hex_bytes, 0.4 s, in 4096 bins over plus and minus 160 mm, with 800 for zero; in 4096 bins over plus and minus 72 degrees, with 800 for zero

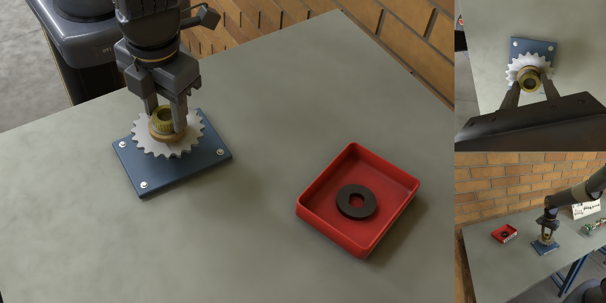R -99 548 496, 0 100 1, 79 1 -61, 45. Camera 1522, -1 79 61, 100 2 0

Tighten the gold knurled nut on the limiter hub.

8038077FB8037FE7D6F40
